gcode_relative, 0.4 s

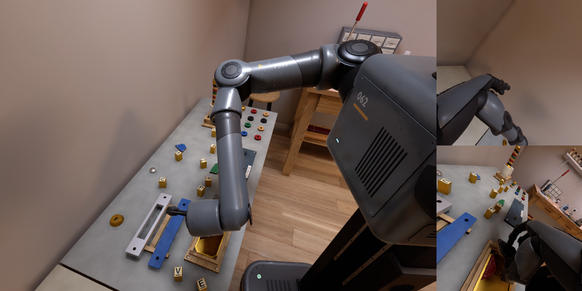R 400 -35 909, 0 -2 -100, -37 -93 2, 14, tips 16 24 108, 26 66 109, 6 44 69, -13 41 62. L 518 308 1289, 45 -88 -16, -86 -47 19, 96, tips 17 13 122, 29 -106 123, 6 -107 125, -18 -107 121. Base. Camera 405 326 1519, 0 -76 -65, -100 -4 5

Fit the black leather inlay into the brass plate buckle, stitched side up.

T1 G91 G1 X-6.9 Y9.8 Z-10.3 A-0.2 B0.1 C0.6 S11.7
